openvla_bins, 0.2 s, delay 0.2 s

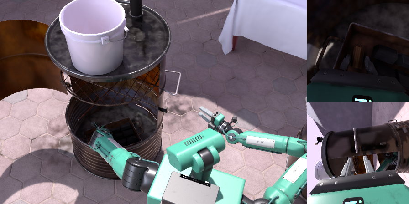R 244 48 1855, -71 -56 43, -2 63 78, 36. L -367 254 2373, -37 33 87, 82 -32 47, 45. Camera 2065, 2 -67 -75

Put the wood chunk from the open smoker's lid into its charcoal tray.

128 128 128 128 128 128 83 129 117 117 128 128 128 104
